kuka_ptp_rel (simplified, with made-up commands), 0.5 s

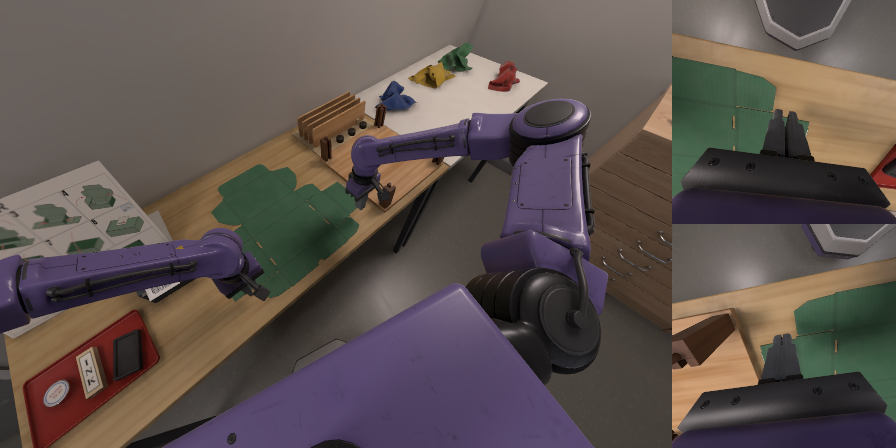R joints 107 56 47 100 -64 -72 43, 495 -312 73, -1 0 -100, -27 96 0, 0. L joints 102 29 56 117 -72 -71 121, 386 77 73, 0 1 -100, -27 96 1, 7. Torso joints 772. Base. Camera 113 -32 694, 48 -24 -85, -45 -89 0

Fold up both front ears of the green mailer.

R: PTP_REL {A1 -2.17, A2 -1.28, A3 -0.08, A4 -1.58, A5 -0.85, A6 2.03, A7 -0.61}
R: GRIP(0.1)
L: PTP_REL {A1 -2.29, A2 -0.80, A3 -0.32, A4 -1.62, A5 -2.21, A6 0.86, A7 -0.16}
L: GRIP(0.0)
